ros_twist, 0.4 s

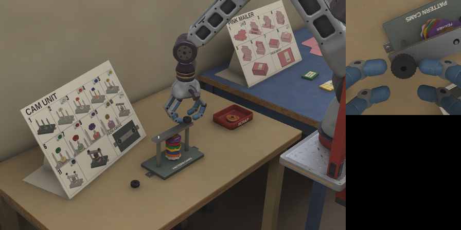R 704 303 907, 0 0 -100, 35 94 -1, 35, tips 19 -25 130, 18 25 131, -18 25 130, -18 -24 130. Base. Camera -290 1374 1746, 61 -62 -49, -71 -70 1

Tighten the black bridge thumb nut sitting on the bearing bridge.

twist: {linear: {x: -0.006, y: 0.040, z: 0.000}, angular: {x: 0.02, y: 0.01, z: 2.23}}
gripper: {position: 0.035}
thumb: {thumb_x: 0.000, thumb_y: 0.000, thumb_z: 0.000}
index: {index_x: 0.000, index_y: 0.000, index_z: 0.000}
middle: {middle_x: 0.000, middle_y: 0.000, middle_z: 0.000}
ring: {ring_x: 0.000, ring_y: 0.000, ring_z: 0.000}
cmd_vel: {linear: {x: 0.000, y: 0.000}, angular: {z: 0.000}}
